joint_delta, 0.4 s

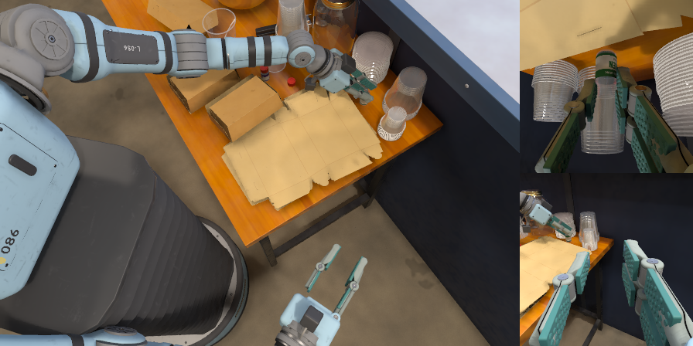R joints 31 -9 59 -107 65 -86, 529 71 192, 34 93 -14, 94 -35 0, 36. L joints 21 37 54 45 -38 -14, 522 521 60, 69 14 -71, -21 98 -1, 20. Torso joints 368. Camera 476 -54 860, -18 35 -92, 96 24 -10

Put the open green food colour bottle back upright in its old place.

L507493473511515476481
